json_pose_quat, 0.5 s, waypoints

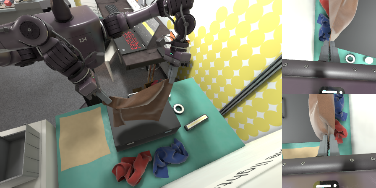R 473 -4 406, 38 37 -85, 92 -20 33, 3. L 528 261 418, 36 -33 -87, -89 18 -43, 2. Base. Camera 764 -74 848, -46 35 -82, 55 83 6
{"right": {"position": [0.473, -0.004, 0.406], "rotation": [0.014, -0.723, -0.633, -0.275], "gripper": 0.003}, "left": {"position": [0.528, 0.261, 0.418], "rotation": [0.041, -0.590, 0.767, -0.247], "gripper": 0.002}, "base": [0.000, 0.000, 0.000]}

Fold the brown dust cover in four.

{"right": {"position": [0.430, -0.004, 0.387], "rotation": [0.033, -0.723, -0.632, -0.275], "gripper": 0.000}, "left": {"position": [0.487, 0.269, 0.423], "rotation": [0.047, -0.591, 0.769, -0.242], "gripper": 0.000}}
